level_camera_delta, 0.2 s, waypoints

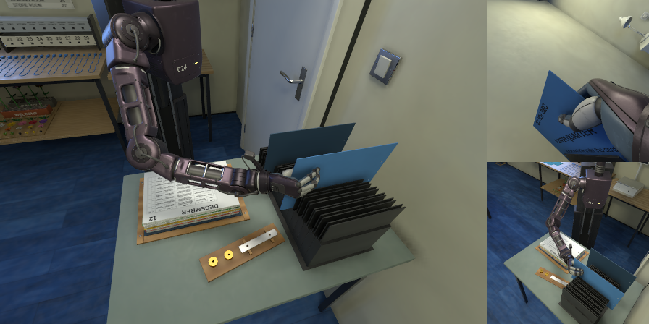R 206 402 396, 88 -24 42, 39 -19 -90, 0, tips 13 33 104, 17 45 106, 3 44 104, -11 41 103, -23 42 92. Base. Camera 660, 4 70 72, 100 -6 0

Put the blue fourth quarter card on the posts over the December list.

R458494487500500500500t502512495i500491496m500498499r500499499l500499500 B500500500
